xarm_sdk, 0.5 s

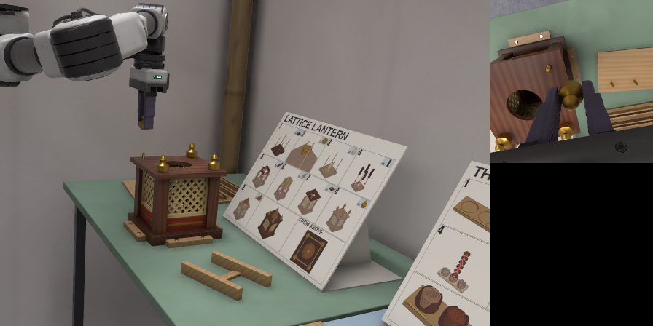R 547 -43 228, 0 1 -100, -4 100 1, 25. Base. Camera 160 -1197 420, 48 85 -22, 88 -47 9
arm.set_servo_cartesian([546.7, -43.2, 227.9, 179.7, 0.1, -177.6])
arm.set_gripper_position(191)
base.move(0.0, 0.0, 0.0)

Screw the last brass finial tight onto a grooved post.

arm.set_servo_cartesian([535.1, -76.0, 215.1, 179.9, -0.1, -153.6])
arm.set_gripper_position(145)
base.move(-0.1, 0.0, 0.0)
